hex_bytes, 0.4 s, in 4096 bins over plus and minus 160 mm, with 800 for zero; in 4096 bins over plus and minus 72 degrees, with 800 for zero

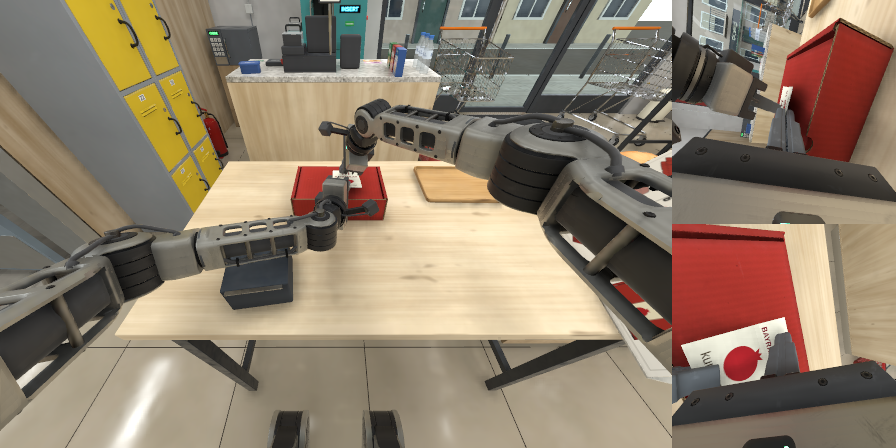R 22 344 567, -26 84 48, 0 -50 87, 0. L 25 342 479, 26 20 94, 0 98 -21, 0. Base. Head 0 45. Camera 438, 0 71 71, 100 0 0

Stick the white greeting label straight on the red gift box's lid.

7EF7DB833800800800FFC800800800800800800D9C800800800800800
